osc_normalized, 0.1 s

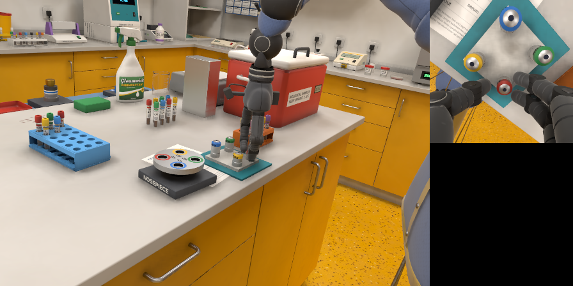R 528 -175 45, -1 0 -100, 42 -91 0, 31, tips 0 -27 176, 15 26 178, -15 26 178. Base. Camera 298 658 380, 34 -87 -36, -91 -40 10

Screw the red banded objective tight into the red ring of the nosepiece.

[0.000, 0.000, 0.000, 0.000, 0.000, 0.000, 0.58, 0.000, 0.000, 0.000, 0.000, 0.000, 0.000, 0.000, 0.000, 0.000, 0.000, 0.000, 0.000]
